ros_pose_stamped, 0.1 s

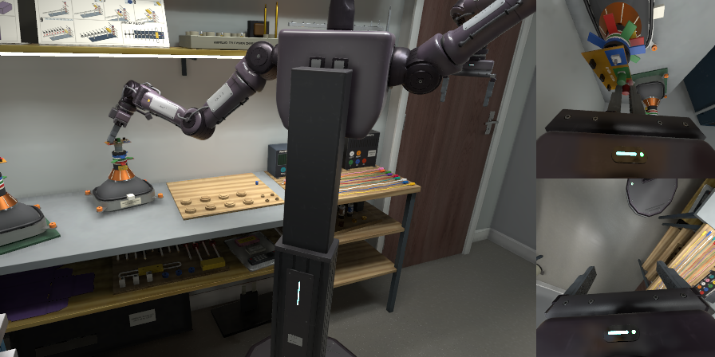R 286 -362 505, 0 0 -100, 19 98 0, 110. L 40 851 283, -34 37 -86, -74 -68 -1, 13. Base. Camera -1006 -219 661, 87 34 -36, 38 -93 3
right_pose: {position: {x: 0.2861, y: -0.3618, z: 0.5051}, orientation: {x: 0.097, y: 0.995, z: 0.001, w: 0.002}}
right_gripper: {position: 0.1100}
left_pose: {position: {x: 0.0404, y: 0.8511, z: 0.2827}, orientation: {x: -0.884, y: 0.388, z: 0.237, w: 0.108}}
left_gripper: {position: 0.0125}
base: {forward: 0.0000, left: 0.0000, turn_left: 0.000}

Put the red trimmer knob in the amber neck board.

right_pose: {position: {x: 0.2857, y: -0.3622, z: 0.5053}, orientation: {x: 0.097, y: 0.995, z: 0.000, w: 0.002}}
left_pose: {position: {x: 0.0392, y: 0.8502, z: 0.2703}, orientation: {x: -0.884, y: 0.389, z: 0.236, w: 0.104}}
left_gripper: {position: 0.0000}
base: {forward: 0.0001, left: -0.0001, turn_left: 0.000}
